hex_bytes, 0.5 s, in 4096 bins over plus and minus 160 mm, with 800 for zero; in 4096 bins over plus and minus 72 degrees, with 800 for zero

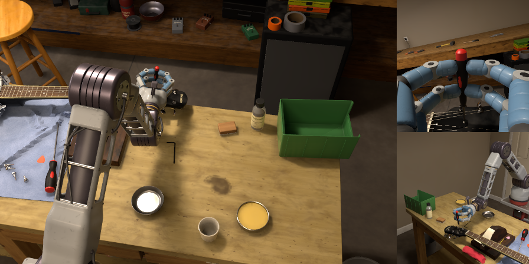R -161 1020 1036, 7 1 100, 98 19 -7, 9, tips 19 -13 130, 18 12 130, -18 9 131, -18 -10 131. Base. Camera 1194, -2 79 61, 100 2 0

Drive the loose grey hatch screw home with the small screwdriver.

7FE82A7F3462809804FFF800800800800800800800800800800800800800800800
